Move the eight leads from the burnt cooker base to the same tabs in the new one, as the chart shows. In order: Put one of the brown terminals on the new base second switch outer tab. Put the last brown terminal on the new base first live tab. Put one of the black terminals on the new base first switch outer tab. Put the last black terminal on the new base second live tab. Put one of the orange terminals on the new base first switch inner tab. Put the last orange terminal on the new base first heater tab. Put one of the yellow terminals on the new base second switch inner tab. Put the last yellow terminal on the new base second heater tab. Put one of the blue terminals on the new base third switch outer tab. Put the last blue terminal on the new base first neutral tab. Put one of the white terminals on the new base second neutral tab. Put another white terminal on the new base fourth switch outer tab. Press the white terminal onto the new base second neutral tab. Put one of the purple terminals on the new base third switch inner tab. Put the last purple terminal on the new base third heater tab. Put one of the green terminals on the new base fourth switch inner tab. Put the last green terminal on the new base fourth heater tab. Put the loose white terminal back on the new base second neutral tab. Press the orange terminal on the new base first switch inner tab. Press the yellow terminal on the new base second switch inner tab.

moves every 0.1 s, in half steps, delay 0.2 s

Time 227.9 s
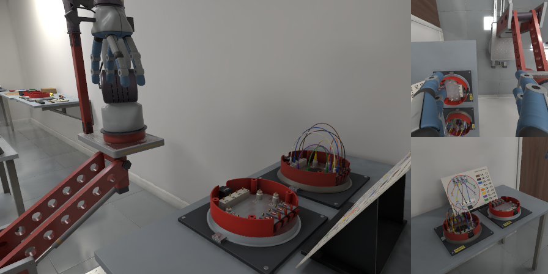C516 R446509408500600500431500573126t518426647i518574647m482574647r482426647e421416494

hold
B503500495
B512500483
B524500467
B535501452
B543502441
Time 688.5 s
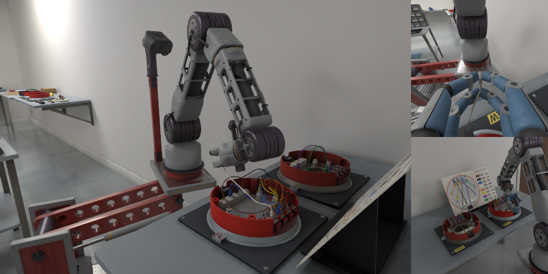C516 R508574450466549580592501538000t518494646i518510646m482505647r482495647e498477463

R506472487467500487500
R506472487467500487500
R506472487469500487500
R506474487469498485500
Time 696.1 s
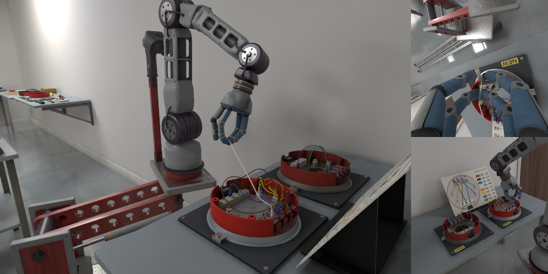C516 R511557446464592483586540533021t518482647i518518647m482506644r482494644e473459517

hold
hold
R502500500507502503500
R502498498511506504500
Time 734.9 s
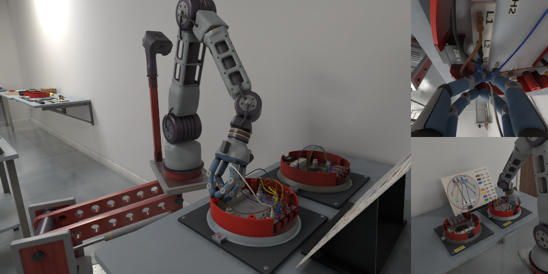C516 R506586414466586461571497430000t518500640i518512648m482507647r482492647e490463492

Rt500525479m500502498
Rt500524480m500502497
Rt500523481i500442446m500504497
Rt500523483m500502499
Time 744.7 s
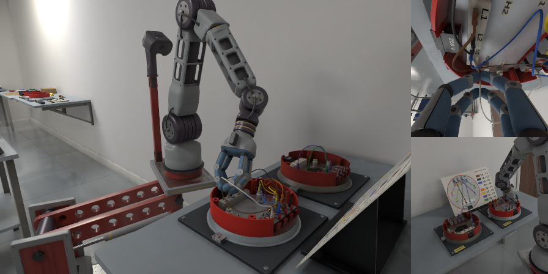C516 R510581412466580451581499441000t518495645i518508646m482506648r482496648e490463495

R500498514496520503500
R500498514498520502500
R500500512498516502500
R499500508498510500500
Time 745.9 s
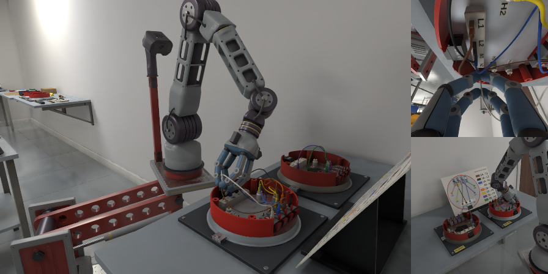C516 R509580415454578458567499426000t518495645i518508646m482506648r482496648e494464492

R511502494
R511500502
R509500507
R507500507
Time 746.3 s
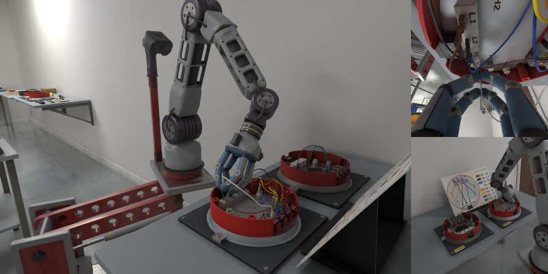C516 R510581413454578458567499426000t518495645i518508646m482506648r482496648e495465491

R505500505
hold
hold
hold
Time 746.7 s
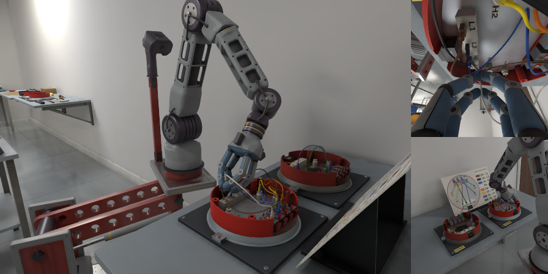C516 R512581414454578458567499426000t518495645i518508646m482506648r482496648e496465491

R500502500
R500504500
R500504500
hold
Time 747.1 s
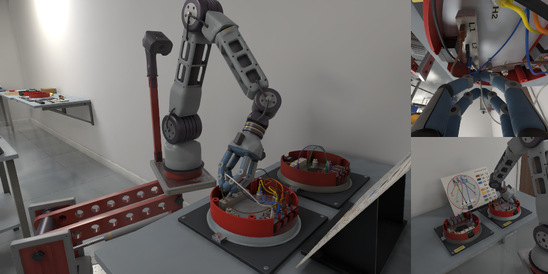C516 R512581414454578458567499426000t518495645i518508646m482506648r482496648e496465491

hold
Rt500497502i500503500
hold
Rt500498501
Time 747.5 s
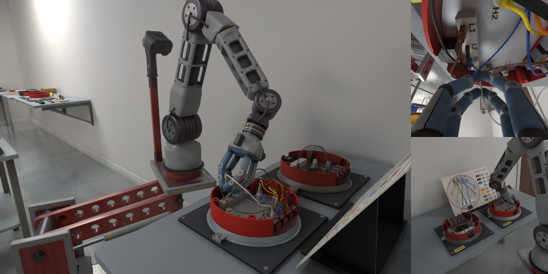C516 R512581414454578458567499426000t518495645i518508646m482506648r482496648e496465491

Ri500503500
hold
Ri500503500
Ri500503500
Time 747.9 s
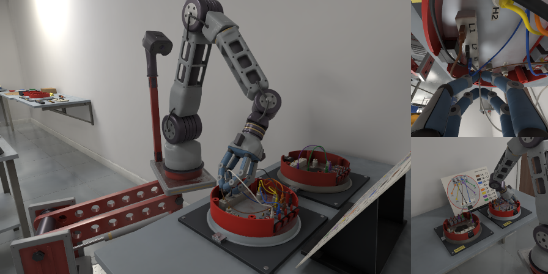C516 R512581414454578458567499426003t518492647i518512646m482506648r482496648e496465491

Ri500503500
Ri500504500
Ri500504500
Ri500504500
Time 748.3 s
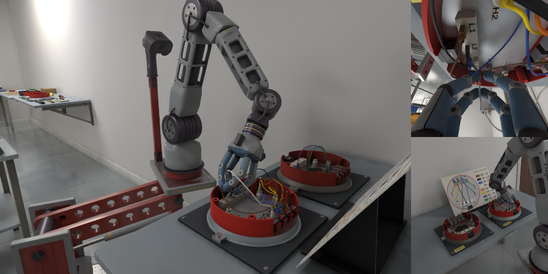C516 R512581414454578458567499426007t518492647i518515646m482506648r482496648e496465491

Ri500504501
hold
R496504501505500495500i500502500
R492508499508500490500
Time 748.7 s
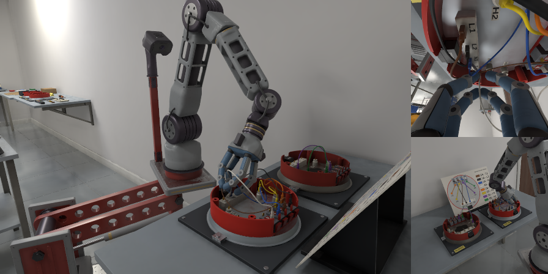C516 R512581414454578458567499426011t518492647i518520647m482506648r482496648e496465491

R490512500510500488500
R490514502510500488500
R490512504508500490500
R490512504507500493500
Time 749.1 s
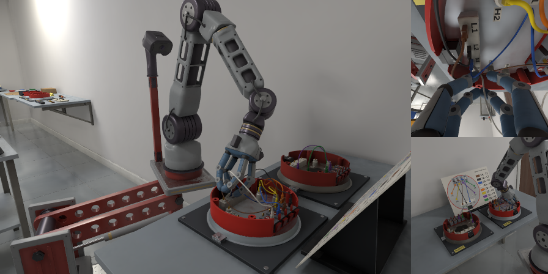C516 R510584415460584463567499426012t518492647i518521646m482506648r482496648e493464491

R492512503505500493500
R495510505505500493500t501499500
R496506503
Rt501498500
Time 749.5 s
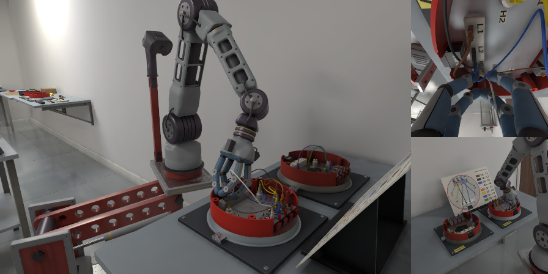C516 R508586416465588467567499426012t518493646i518521646m482506648r482496648e491464491

Rt501498501
Rt501498501
hold
Rt500500501
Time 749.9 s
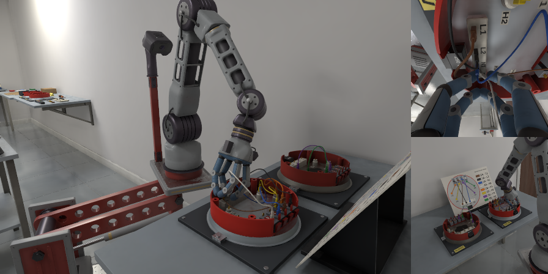C516 R508587416466588468567499426014t519491647i518521646m482506648r482496648e491464491

Rt499502500
Ri500497501
Rt499503499
Rt499503499
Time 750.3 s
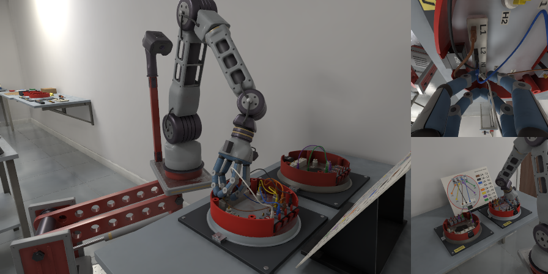C516 R508587416466588468567499426014t519491647i518521646m482506648r482496648e491464491

Rt499502498i500497501
Ri500497501
Rt501499500
Rt501498501i500496500
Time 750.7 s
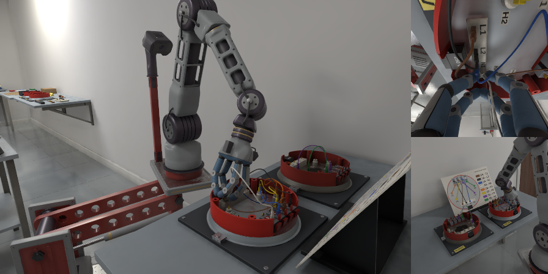C516 R508587416466588468567499426008t517494646i518518648m482506648r482496648e491464490

Ri500495499
Ri500495499
Ri500495499
Ri500495499
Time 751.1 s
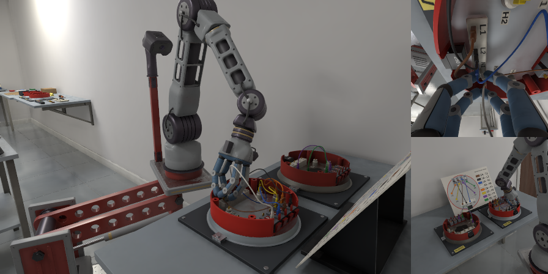C516 R508587416466588468567499426006t518492646i518514648m482506648r482496648e491464490

hold
Ri500495498
hold
R500500502
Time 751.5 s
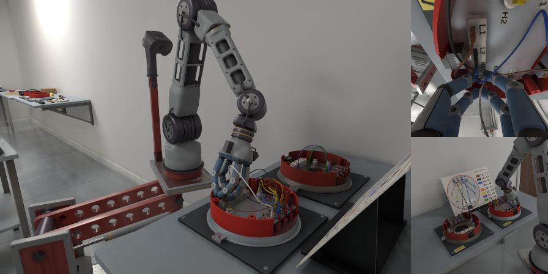C516 R508587416466588468567499426005t518492646i518513648m482506648r482496648e491464490

R505498503
R507498503
Rt500502500
hold
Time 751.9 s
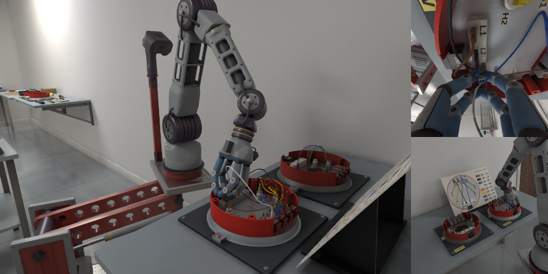C516 R509586416466588468567499426004t518491647i518511647m482506648r482496648e491464491

Rt500503500
Rt501504499
Rt501504498i500495499
Rt501504497
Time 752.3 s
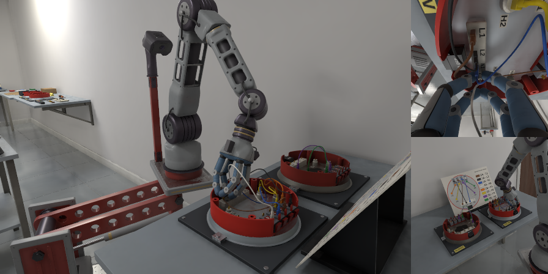C516 R509586416466588468567499426003t518492647i518511647m482506648r482496648e491464491

Rt500502497i500495499
Ri500494498
R500500502t499502498
Rt499503499i500494498
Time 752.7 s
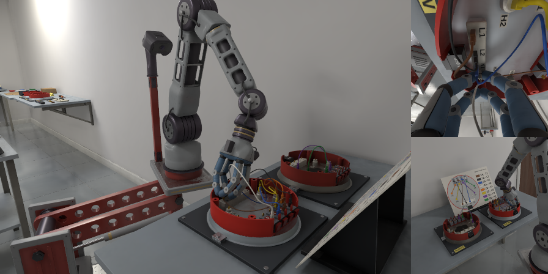C516 R509586416466588468567499426003t519492646i518511648m482506648r482496648e491464491

hold
hold
hold
R500500500
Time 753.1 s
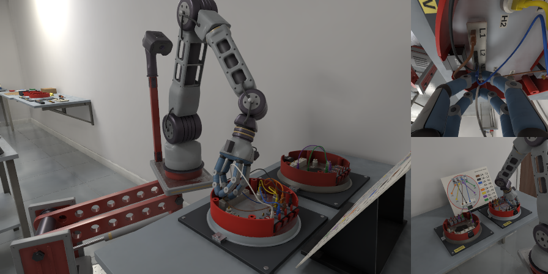C516 R509586416466588468567499426003t518492646i518510648m482506648r482496648e491464491

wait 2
R502500502493500509500
R505500503485500519500
R505500505481500522500
R505500505483500519500
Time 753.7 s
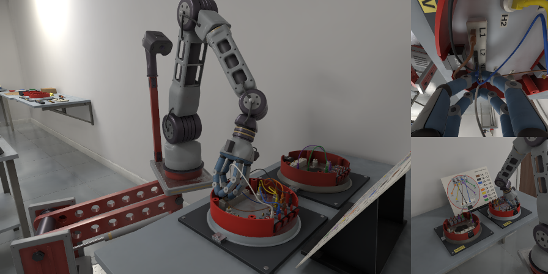C516 R509586416462585465567499426003t518491646i518510648m482506648r482496648e494464490

R505500503490500512500
hold
hold
Rt501499500i500498499m500496499r500504499
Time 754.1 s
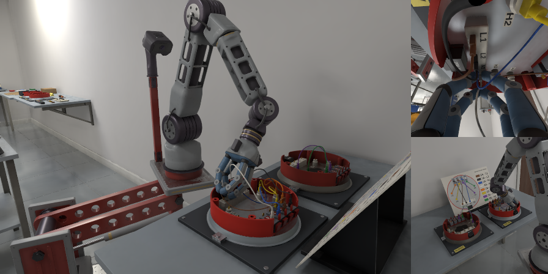C516 R510586417453577457567500426003t518491646i518510648m482506648r482496648e498466489

Rt501502499i500494497m500493497r500507497
Rt501509496i500484492m500483491r500517491
Rt500516492i500475487m500474485r500526484
Rt500518491i500473485m500471482r500529482
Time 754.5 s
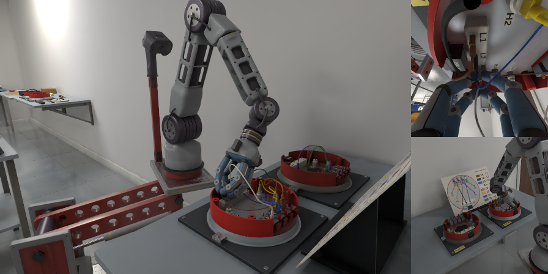C516 R510586417453577457567500426003t518490646i518509647m482507648r482495648e498466489

hold
hold
R496500499m500472483
R492500499
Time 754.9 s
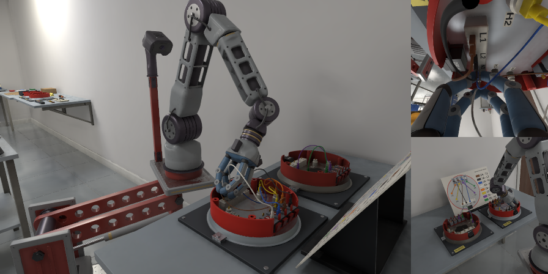C516 R510586417453577457567500426000t518492646i518508646m482506647r482496647e498466489

hold
hold
R498500498
hold
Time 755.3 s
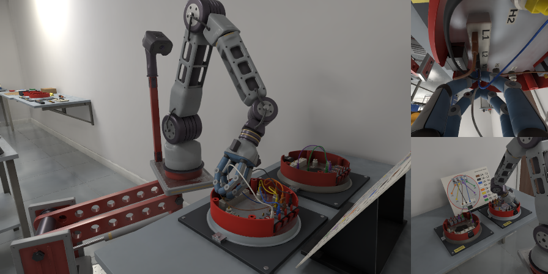C516 R509586417453577457567500426000t518492646i518508646m482506647r482496647e497465489

hold
R498500498
R495500497
hold
hold
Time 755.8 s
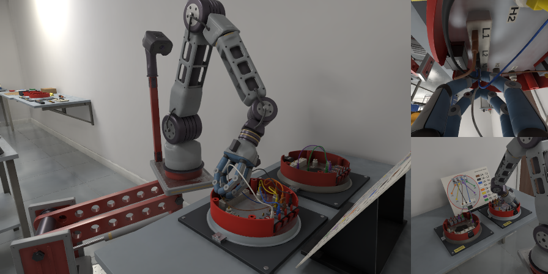C516 R508586416453577457567500426000t518492646i518508646m482506647r482496647e497465489

hold
R497500496
hold
R497500496
hold
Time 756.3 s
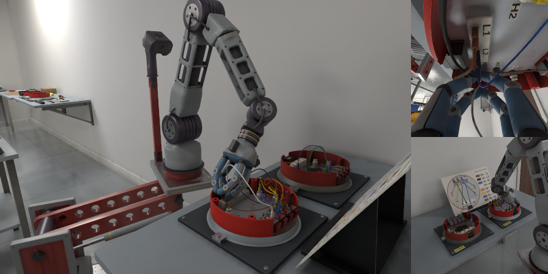C516 R507586416453577457567500426000t518492646i518508646m482506647r482496647e497465489

hold
hold
hold
R498500500
